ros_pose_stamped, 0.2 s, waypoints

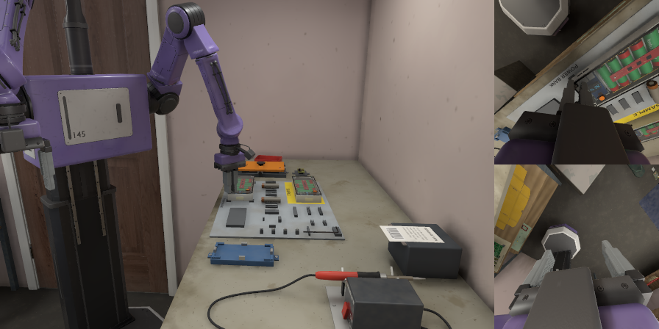R 415 -280 229, 0 0 -100, 0 -100 0, 94. L 325 329 51, -1 0 -100, 14 99 0, 12. Base. Camera 1125 -410 439, -67 69 -27, 72 70 -1
right_pose: {position: {x: 0.4153, y: -0.2802, z: 0.2291}, orientation: {x: 1.000, y: 0.000, z: 0.000, w: 0.000}}
right_gripper: {position: 0.0940}
left_pose: {position: {x: 0.3246, y: 0.3291, z: 0.0506}, orientation: {x: -0.072, y: -0.997, z: 0.001, w: 0.003}}
left_gripper: {position: 0.0124}
base: {forward: 0.0000, left: 0.0000, turn_left: 0.000}

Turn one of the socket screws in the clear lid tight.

right_pose: {position: {x: 0.4151, y: -0.2800, z: 0.2291}, orientation: {x: 1.000, y: 0.000, z: 0.000, w: 0.000}}
left_pose: {position: {x: 0.3248, y: 0.3292, z: 0.0507}, orientation: {x: -0.046, y: -0.999, z: 0.001, w: 0.003}}
